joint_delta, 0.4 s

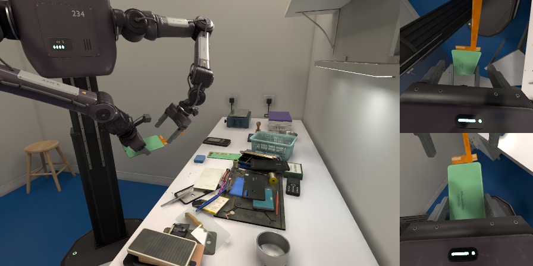R joints 65 1 -115 88 -36 14 -97, 183 184 887, -55 48 -68, 83 18 -54, 72. L joints 14 92 -61 117 -51 26 40, 189 274 928, -30 -63 -72, 84 18 -50, 89. Torso joints 850. Camera 1027 4 1214, -84 44 -32, 48 88 -3

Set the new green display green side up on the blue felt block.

R500500500500500500500483 L493470496506511466517500
